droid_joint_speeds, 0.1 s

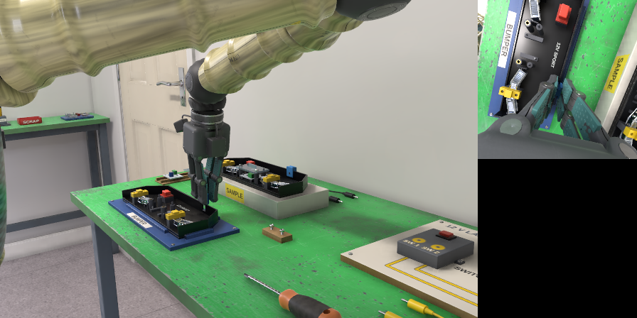R joints 104 36 69 125 93 63 -4, 563 0 61, 0 18 -98, 100 0 0, 11. Torso joints 590. Camera 107 -867 350, 52 83 -22, 84 -54 -4

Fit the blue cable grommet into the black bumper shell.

[0.00, 0.02, -0.02, 0.02, -0.02, -0.01, 0.00, 0.93, 0.000]
